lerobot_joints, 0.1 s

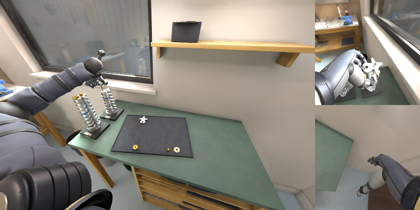R joints -13 121 20 110 100 -52 36, 515 -359 279, 0 0 -100, 100 0 0, 96, tips 15 -12 123, 21 106 124, 4 106 125, -13 107 122, -28 104 102. L joints 127 89 -112 98 -135 93 -59, 476 665 265, 53 18 -83, 31 -95 0, 20, tips 16 -23 107, 17 -70 107, 7 -45 63, -10 -43 56, -22 -42 51. Torso joints 647. Base. Head 30 36. Camera 126 44 554, 69 41 -59, 51 -86 0
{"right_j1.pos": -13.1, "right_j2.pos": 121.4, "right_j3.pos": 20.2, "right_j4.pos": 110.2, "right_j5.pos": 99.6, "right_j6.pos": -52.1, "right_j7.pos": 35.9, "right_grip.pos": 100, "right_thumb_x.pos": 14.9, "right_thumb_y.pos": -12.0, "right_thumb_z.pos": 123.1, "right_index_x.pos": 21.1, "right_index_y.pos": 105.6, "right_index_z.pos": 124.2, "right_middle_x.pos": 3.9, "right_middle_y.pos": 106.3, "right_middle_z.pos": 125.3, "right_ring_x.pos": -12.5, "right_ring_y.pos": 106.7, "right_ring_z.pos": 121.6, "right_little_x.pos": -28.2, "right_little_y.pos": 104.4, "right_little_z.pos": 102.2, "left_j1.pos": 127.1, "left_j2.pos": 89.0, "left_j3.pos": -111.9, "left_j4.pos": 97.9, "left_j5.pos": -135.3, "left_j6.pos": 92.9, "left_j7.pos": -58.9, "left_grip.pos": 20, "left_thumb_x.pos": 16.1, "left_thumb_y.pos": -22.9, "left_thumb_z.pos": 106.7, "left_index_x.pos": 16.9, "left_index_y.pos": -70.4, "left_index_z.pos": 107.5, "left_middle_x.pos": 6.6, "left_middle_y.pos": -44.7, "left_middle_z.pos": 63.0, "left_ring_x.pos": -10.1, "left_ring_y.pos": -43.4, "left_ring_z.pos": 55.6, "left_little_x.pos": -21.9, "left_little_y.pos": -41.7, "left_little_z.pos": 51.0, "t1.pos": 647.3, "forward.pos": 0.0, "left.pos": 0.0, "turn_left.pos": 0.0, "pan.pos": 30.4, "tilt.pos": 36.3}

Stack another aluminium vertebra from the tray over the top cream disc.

{"right_j1.pos": -13.1, "right_j2.pos": 121.4, "right_j3.pos": 20.2, "right_j4.pos": 110.2, "right_j5.pos": 99.6, "right_j6.pos": -52.1, "right_j7.pos": 35.9, "right_grip.pos": 100, "right_thumb_x.pos": 14.9, "right_thumb_y.pos": -12.0, "right_thumb_z.pos": 123.1, "right_index_x.pos": 21.1, "right_index_y.pos": 105.6, "right_index_z.pos": 124.2, "right_middle_x.pos": 3.9, "right_middle_y.pos": 106.3, "right_middle_z.pos": 125.3, "right_ring_x.pos": -12.6, "right_ring_y.pos": 106.7, "right_ring_z.pos": 121.6, "right_little_x.pos": -28.2, "right_little_y.pos": 104.3, "right_little_z.pos": 102.2, "left_j1.pos": 126.0, "left_j2.pos": 89.4, "left_j3.pos": -112.4, "left_j4.pos": 98.3, "left_j5.pos": -135.7, "left_j6.pos": 91.7, "left_j7.pos": -57.8, "left_grip.pos": 5, "left_thumb_x.pos": 17.0, "left_thumb_y.pos": -34.0, "left_thumb_z.pos": 103.3, "left_index_x.pos": 18.7, "left_index_y.pos": -59.0, "left_index_z.pos": 103.0, "left_middle_x.pos": 6.6, "left_middle_y.pos": -44.4, "left_middle_z.pos": 63.6, "left_ring_x.pos": -10.3, "left_ring_y.pos": -43.7, "left_ring_z.pos": 55.3, "left_little_x.pos": -21.2, "left_little_y.pos": -40.8, "left_little_z.pos": 51.4, "t1.pos": 647.3, "forward.pos": 0.0, "left.pos": 0.0, "turn_left.pos": 0.0, "pan.pos": 30.3, "tilt.pos": 36.3}
